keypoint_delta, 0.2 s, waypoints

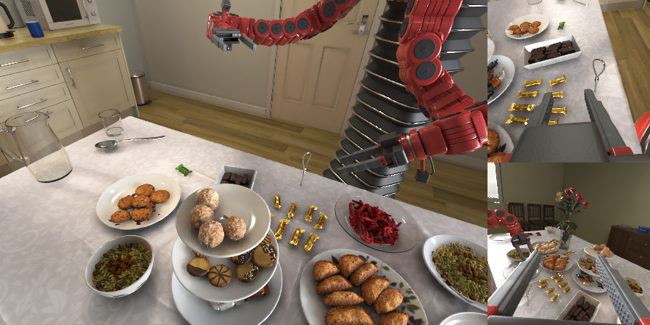R -11 162 783, 36 7 -93, -93 -3 -36, 80. L 269 384 518, -76 59 29, 38 4 92, 45. Camera 1298, 2 59 80, 100 -3 0

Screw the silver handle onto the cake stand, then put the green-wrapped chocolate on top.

R500500500500500499500500499 L470534539545530511525529522
